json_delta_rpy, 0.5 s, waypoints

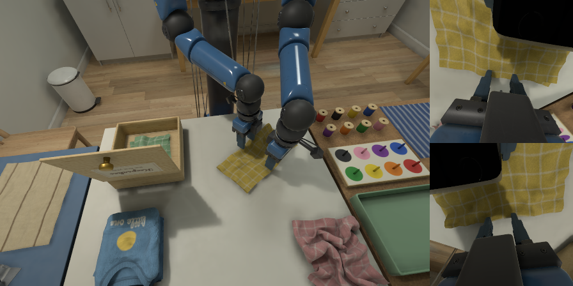R 419 16 36, 4 3 -100, 61 -79 0, 43. L 513 90 35, -4 -4 -100, -61 79 0, 42. Base. Camera 824 -124 609, -58 4 -81, 12 99 -4

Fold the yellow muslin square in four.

{"right": {"position": {"x": 10.8, "y": 4.5, "z": -3.7}, "rotation": {"roll": 3.7, "pitch": -4.5, "yaw": 0.8}}, "left": {"position": {"x": -8.0, "y": -6.5, "z": -6.7}, "rotation": {"roll": 0.9, "pitch": -0.9, "yaw": 0.8}, "grip": 0.48}, "base": {"forward": 0.0, "left": -0.2, "turn_left": 0.0}}
